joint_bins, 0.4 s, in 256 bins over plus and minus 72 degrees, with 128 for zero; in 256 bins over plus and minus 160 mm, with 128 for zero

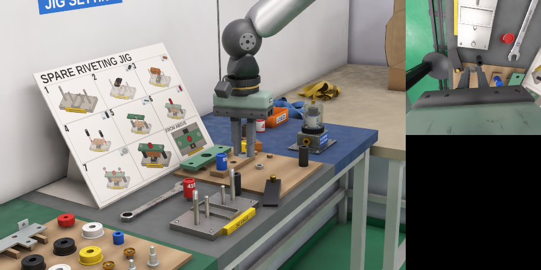R joints -33 35 13 91 -8 54 -53, 461 373 100, 0 1 -100, 98 19 0, 16. Torso joints 514. Camera -113 1349 495, 54 -78 -30, -83 -56 -4

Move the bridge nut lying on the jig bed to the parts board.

138 129 128 143 125 112 114 0 128
